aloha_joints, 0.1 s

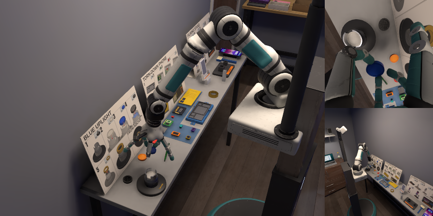R joints -44 37 109 -1 26 108, 447 372 123, 10 9 -99, 45 -89 -4, 42, tips 0 -30 132, 101 -33 138, 16 22 132, -18 23 133, -102 -33 138. Torso joints 812. Base. Camera -221 1293 1166, 44 -68 -58, -84 -54 0
[-0.765, 0.644, 1.911, -0.010, 0.446, 1.884, 0.26, 0.000, -0.030, 0.132, 0.101, -0.033, 0.138, 0.016, 0.022, 0.132, -0.018, 0.023, 0.133, -0.102, -0.033, 0.138, 0.812, 0.000, 0.000, 0.000]

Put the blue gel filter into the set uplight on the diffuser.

[-0.853, 0.730, 1.785, -0.003, 0.584, 2.001, 0.25, 0.000, -0.030, 0.132, 0.101, -0.033, 0.138, 0.016, 0.022, 0.132, -0.017, 0.021, 0.132, -0.102, -0.033, 0.138, 0.812, 0.000, 0.000, 0.000]
